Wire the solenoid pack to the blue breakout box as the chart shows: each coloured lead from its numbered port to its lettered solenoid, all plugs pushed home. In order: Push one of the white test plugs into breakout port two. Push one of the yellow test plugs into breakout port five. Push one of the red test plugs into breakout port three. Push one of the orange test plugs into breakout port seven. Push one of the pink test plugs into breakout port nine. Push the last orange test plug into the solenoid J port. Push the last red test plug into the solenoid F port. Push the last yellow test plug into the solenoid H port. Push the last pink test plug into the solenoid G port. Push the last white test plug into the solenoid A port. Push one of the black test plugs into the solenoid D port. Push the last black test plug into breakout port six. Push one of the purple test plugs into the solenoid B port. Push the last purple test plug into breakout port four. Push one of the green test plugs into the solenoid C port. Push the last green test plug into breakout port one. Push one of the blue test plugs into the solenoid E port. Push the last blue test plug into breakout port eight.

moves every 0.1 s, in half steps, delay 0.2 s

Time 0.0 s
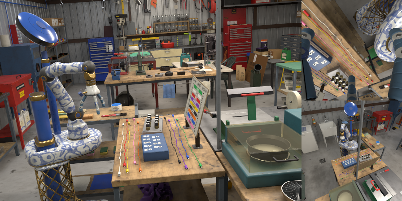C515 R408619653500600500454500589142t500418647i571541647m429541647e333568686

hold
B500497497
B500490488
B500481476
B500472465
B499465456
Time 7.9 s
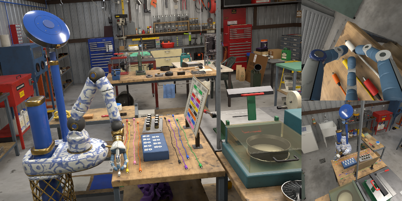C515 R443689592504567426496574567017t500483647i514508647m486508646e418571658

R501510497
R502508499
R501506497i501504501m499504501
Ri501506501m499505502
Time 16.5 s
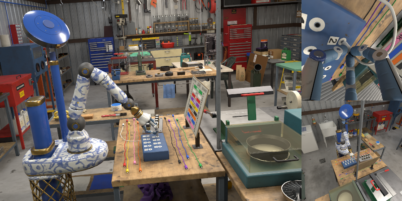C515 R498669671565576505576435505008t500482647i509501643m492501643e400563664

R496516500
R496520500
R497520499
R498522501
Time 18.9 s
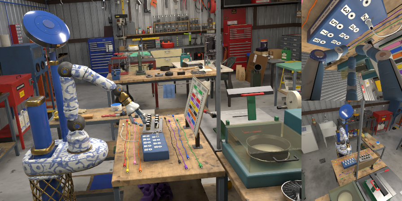C515 R476649656551584484578461549018t500483647i515508647m485509647e371559657

R467520440453468535500
R469524440454468537500
R469528440455470539500
R471534439457470542500
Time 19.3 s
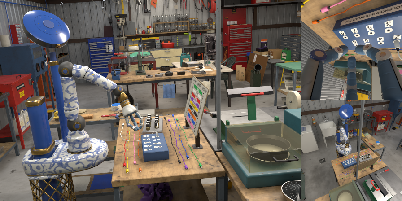C515 R468653642536586464568502574018t500483647i515508647m485509647e375559658

R471536436460470543500
R470542434461470545500
R471548431463470548500
R476558431467472548500
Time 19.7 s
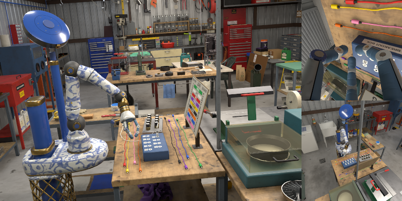C515 R461661628521581445542543580018t500483647i515508647m485509647e385560661

R476568428470476544500e596526529
R481566437476482536500
R486560450483486528500
R491552464490492515500
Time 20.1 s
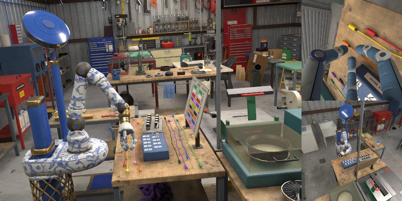C515 R456672614508572431511568573018t500483647i515508647m485509647e399563665

R495542475495496507500
R498522488
hold
hold
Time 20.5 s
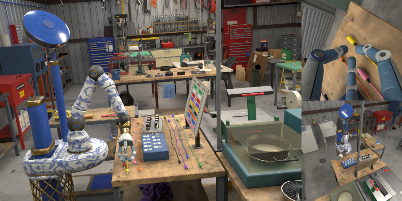C515 R453683605503567426497574567018t500483647i515508647m485509647e415570668

hold
R502504495
R500508488
R500512484
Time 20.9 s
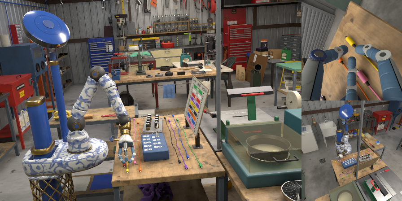C515 R453684605504567426497574567018t500483647i515508647m485509647e415570668

R501514481
R500516479
R501520481502498499500
R501520486
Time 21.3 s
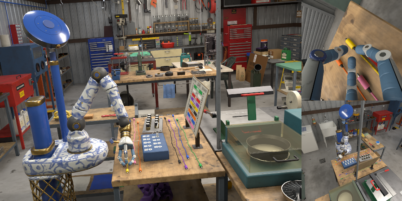C515 R454686601503567426497575567018t500483647i515508647m485509647e419573667

R501520490
R502514495
R499512498
Ri501503501
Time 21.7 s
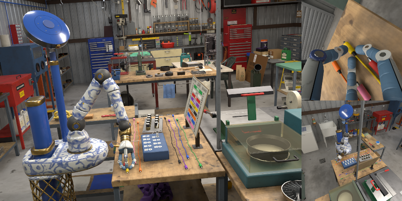C515 R454691598504567426496574567016t500483647i514506646m486507646e423575667

R501506497i501505501m499505501
Ri502507502m499506502
Rm499507502
Ri489497498m512497498
Ri482494490m518494490
Rm517495491
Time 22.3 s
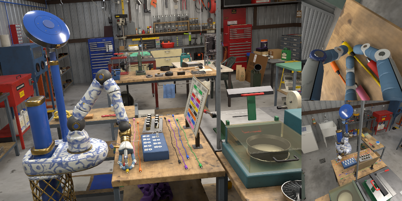C515 R454691598504567426496574567015t500483647i514504645m486504645e423576667

Ri488498493m511499494
R500500500i489500494m510501495
hold
hold
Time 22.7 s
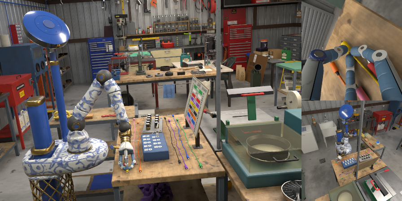C515 R454692598504567426496574567007t500483647i508501643m491501643e424576667

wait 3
Ri482494489m518495489
Ri482495488m518495488
hold
hold
